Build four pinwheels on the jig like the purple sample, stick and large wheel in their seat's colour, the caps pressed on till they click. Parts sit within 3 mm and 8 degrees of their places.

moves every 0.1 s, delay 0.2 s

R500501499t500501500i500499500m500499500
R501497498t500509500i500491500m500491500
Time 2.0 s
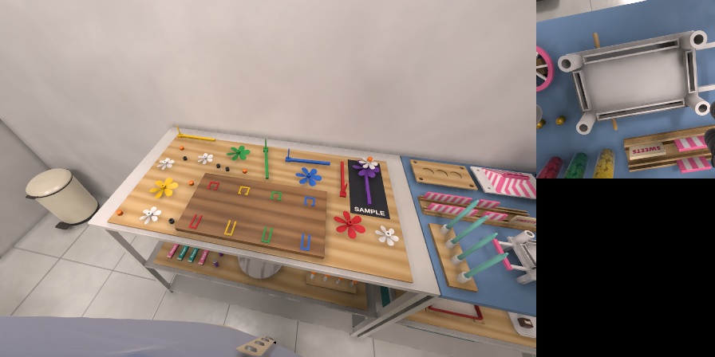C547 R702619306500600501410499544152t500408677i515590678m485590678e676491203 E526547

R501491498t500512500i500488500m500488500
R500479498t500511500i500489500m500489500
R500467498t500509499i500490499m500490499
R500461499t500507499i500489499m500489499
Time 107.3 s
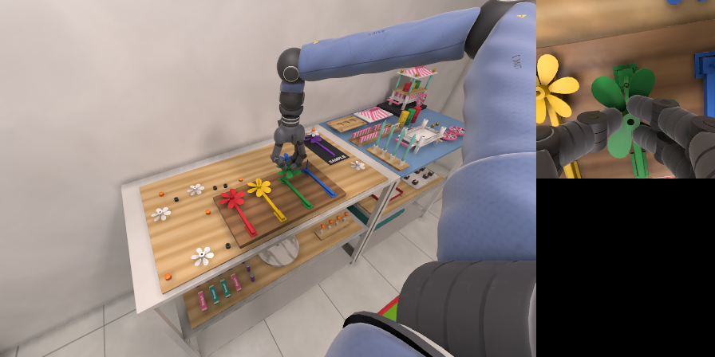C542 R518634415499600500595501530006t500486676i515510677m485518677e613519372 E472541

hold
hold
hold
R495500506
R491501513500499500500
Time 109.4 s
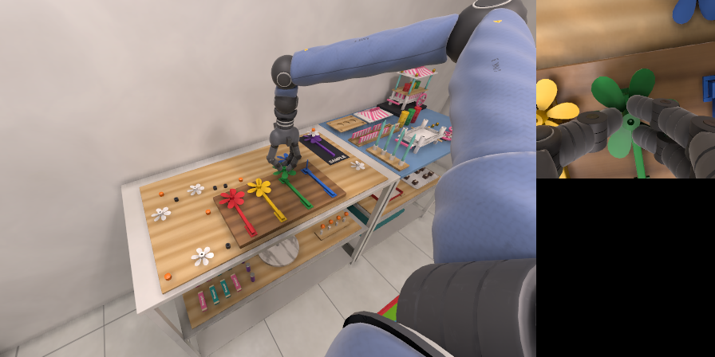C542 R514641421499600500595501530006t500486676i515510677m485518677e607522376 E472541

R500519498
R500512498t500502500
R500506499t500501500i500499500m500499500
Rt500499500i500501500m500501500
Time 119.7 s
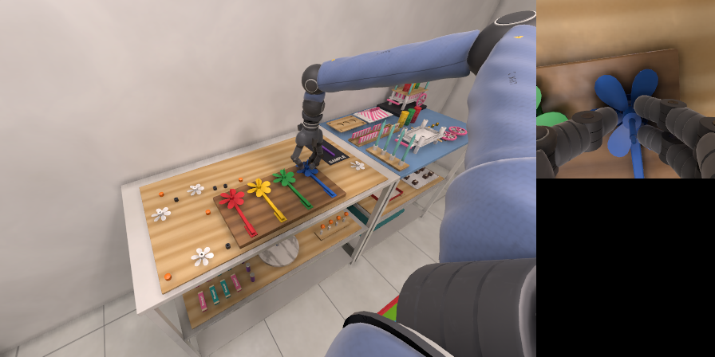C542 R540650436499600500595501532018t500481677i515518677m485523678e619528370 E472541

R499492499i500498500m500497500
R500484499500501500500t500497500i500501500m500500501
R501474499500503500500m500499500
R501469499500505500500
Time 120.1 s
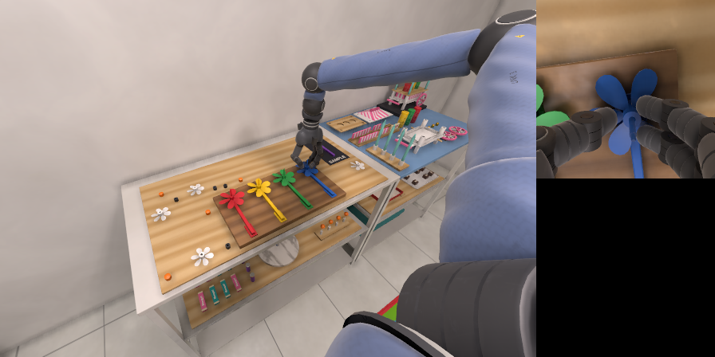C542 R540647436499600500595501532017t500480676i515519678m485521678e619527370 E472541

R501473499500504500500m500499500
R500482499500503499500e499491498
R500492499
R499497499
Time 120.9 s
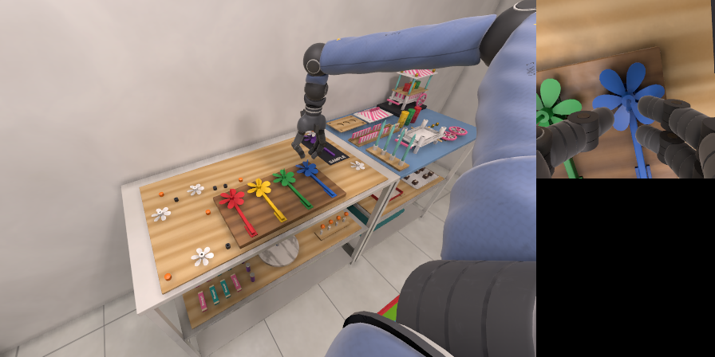C542 R540635436500600500597500526021t500478677i515521678m485521678e621522368 E472541

R472490491
R455496486500500500500e473492513
R442503482e464491517
R437508481e460495519
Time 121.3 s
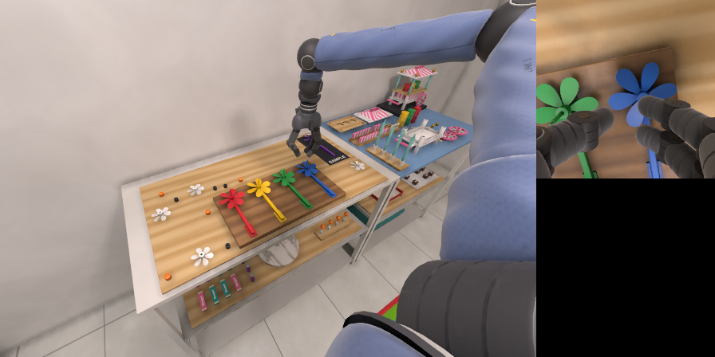C542 R532632434500600500597500526021t500478677i515521678m485521678e618521369 E472541

R435510480e457498520
R436511480500500501500i500499500m500499500e455500519
R435510480t500501500e453502518
R436510479e451502516
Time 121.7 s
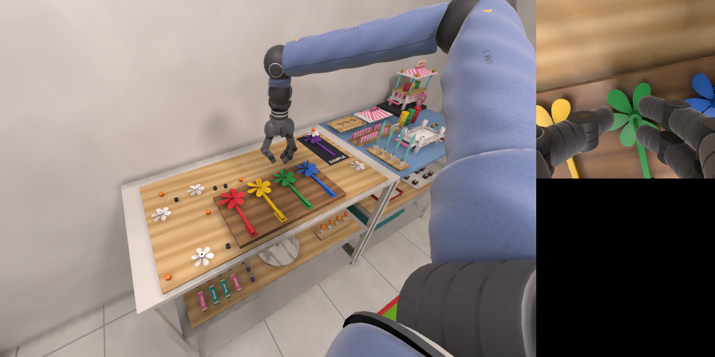C542 R506635426500600500597500526021t500478677i515521678m485521678e601518377 E472541

R435510479e448503515
R435511480e448504513
R435511480e448505511
R436511480e446506509
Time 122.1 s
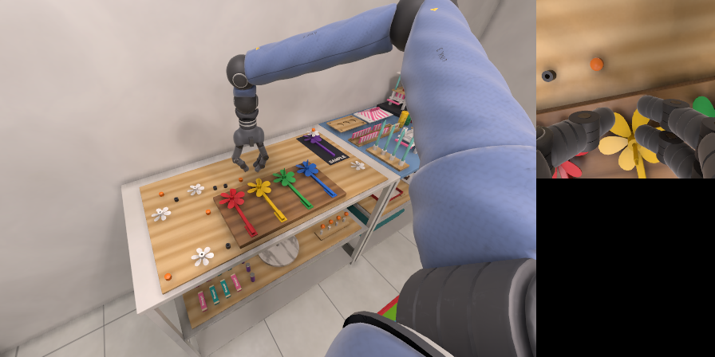C542 R479639418500600500597500526019t500478676i515520678m485520678e579517385 E472541

R436510480500500501500e445507507
R436510480e444510505
R435510480e443510502
R435511479e442510499
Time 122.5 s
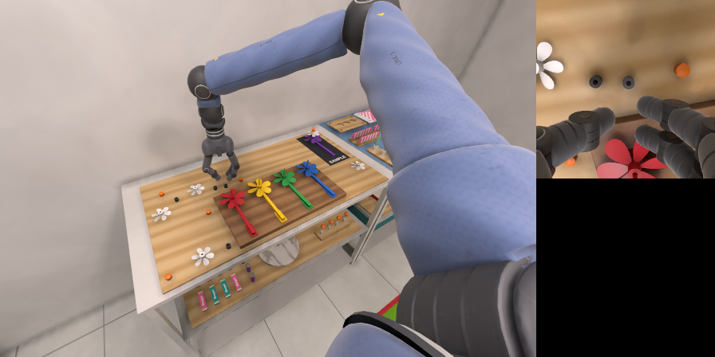C542 R452644411500600499597500526019t500479676i515520678m485520678e554519389 E472541

R436511480e443511497
R438511480501500501500e444513495
R445510483e450511493
R457510486e460510493
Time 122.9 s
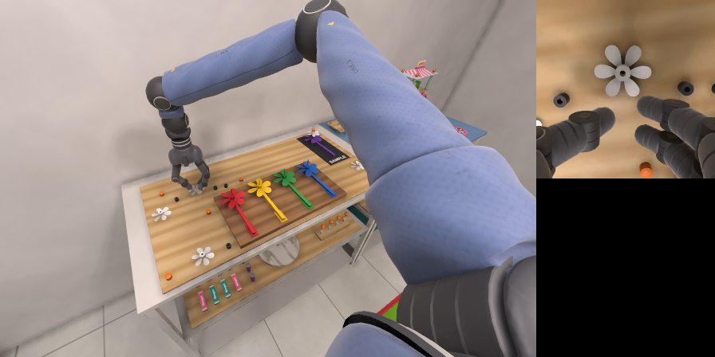C542 R425649403499600499597501526019t500479676i515520678m485520678e529523389 E472541

R473508491
R486507495
R495505498
hold
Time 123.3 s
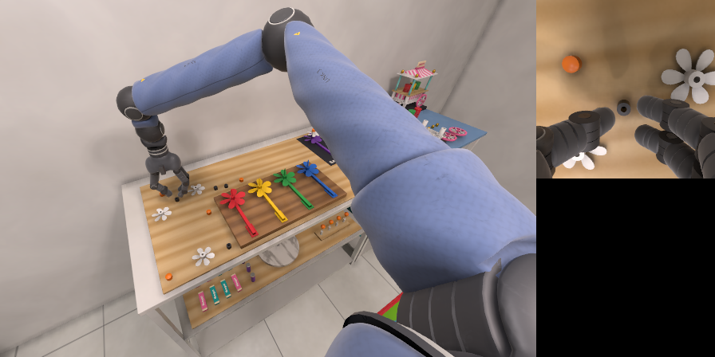C542 R409652399499600500597501526019t500478676i515520678m485520678e511527387 E472541

hold
hold
R500507498
R500514498
R500517498
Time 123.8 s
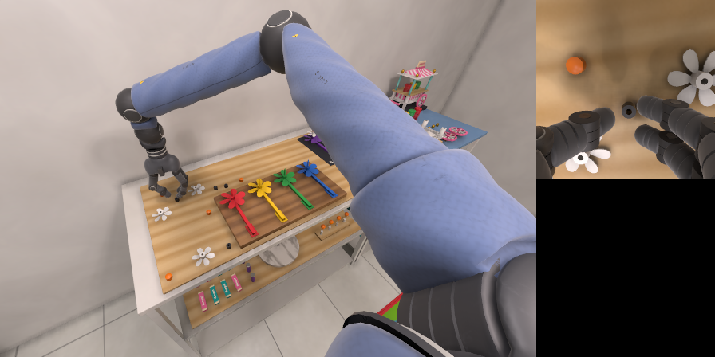C542 R408653398499600500597501526019t500478676i515520678m485520678e510528386 E472541

R500514499
R500508498
hold
R500502499
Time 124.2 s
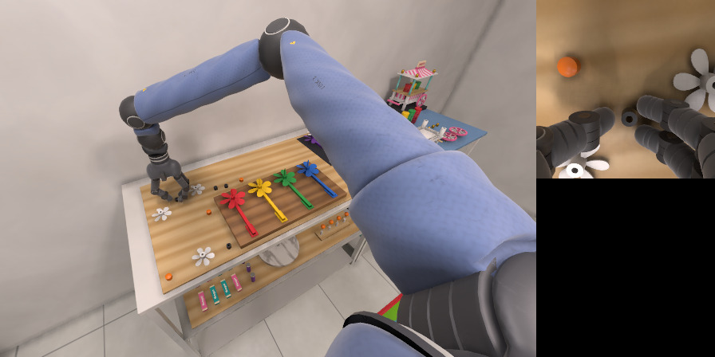C542 R408659398499600500597501526019t500478676i515520678m485520678e509532387 E472541

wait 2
R500501499i500501500
R500500499t500504500i500496500m500496500
Rt500505500i500495500m500495500
hold
Rt500505500i500495500m500495500
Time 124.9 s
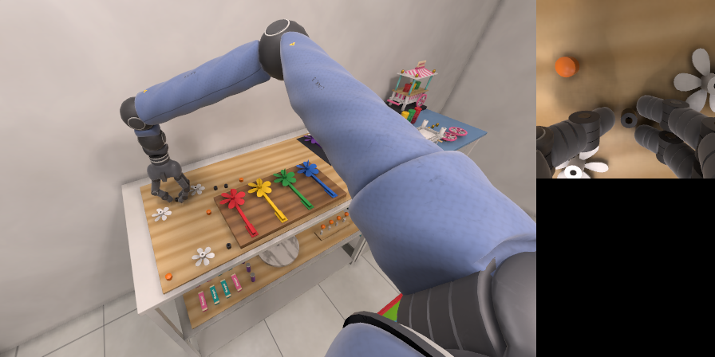C542 R408659398499600500597501526018t500479677i515519678m485520678e509532387 E472541

Rt500505500i500495500m500495500
Rt500505500i500495500m500495500
Rt500505500i500495500m500495500
Rt500500499i500494500m500494500
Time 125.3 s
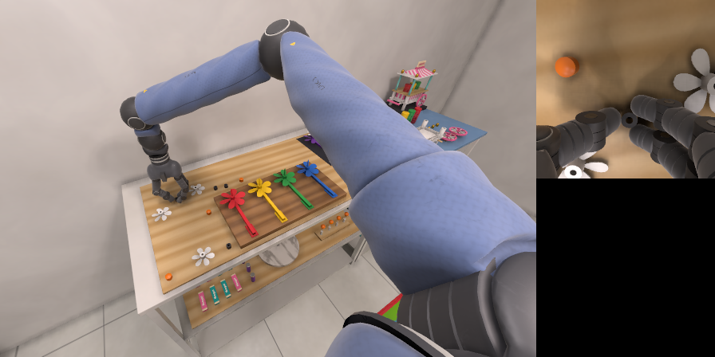C542 R408659398499600500597501526006t500485677i515513678m485514678e510532387 E472541

Rt500502499i500498499m500498499
hold
hold
Rt500503499
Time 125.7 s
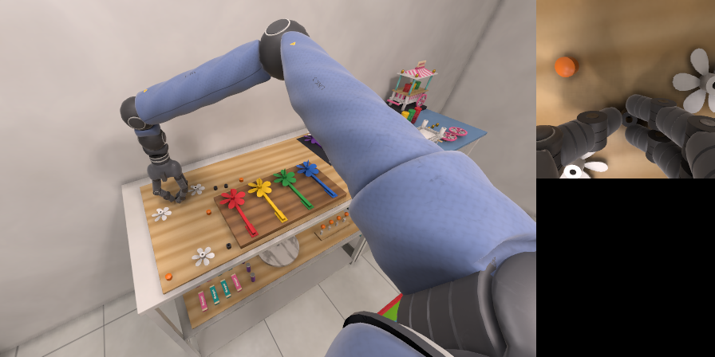C542 R408659398499600500597501526003t500485677i515510679m485511679e510532387 E472541

hold
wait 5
R502497498
R506492498
R519485497
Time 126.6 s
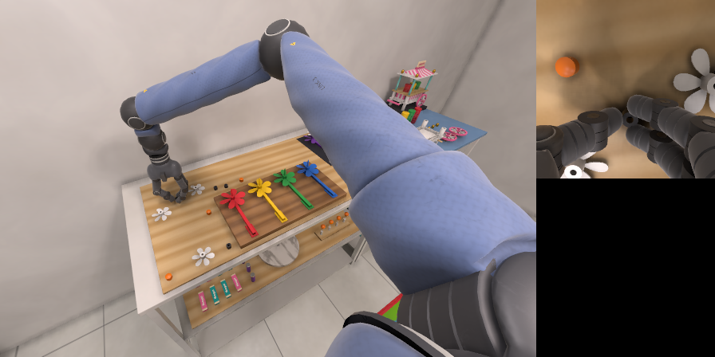C542 R408659398499600500597501526003t500486677i515511678m485511678e510532387 E472541

R533481496
R546477495
R554475494e552479504
R558474493
